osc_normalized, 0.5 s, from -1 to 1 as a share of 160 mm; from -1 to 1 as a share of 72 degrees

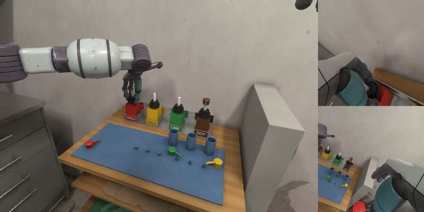R 520 -331 509, 0 0 -100, 100 0 0, 119, tips 21 -14 152, 30 130 154, 6 130 155. L 908 204 119, -1 1 -100, -46 -89 -1, 41, tips 21 -26 153, 30 -88 155, 6 -87 154. Camera 255 -270 472, 80 40 -44, 46 -89 2

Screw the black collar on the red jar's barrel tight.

[0.000, 0.000, 0.000, 0.000, 0.000, 0.000, -1.00, 0.000, 0.000, 0.000, 0.000, 0.000, 0.000, 0.000, 0.000, 0.000, -0.012, -0.005, -0.003, 0.000, 0.004, -0.687, 0.55, 0.000, 0.000, 0.000, 0.000, 0.000, 0.000, 0.000, 0.000, 0.000]
